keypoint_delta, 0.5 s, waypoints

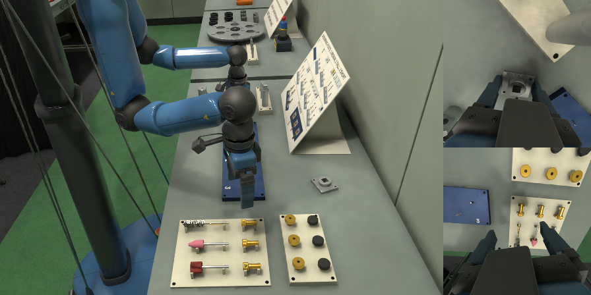R 14 576 654, 0 100 0, 25 0 -97, 94. L 29 693 1225, 0 100 0, 53 0 -85, 67. Base. Camera 707, -3 57 82, 100 5 0

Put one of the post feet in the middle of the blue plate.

L500488496490500513508500487 B500500500
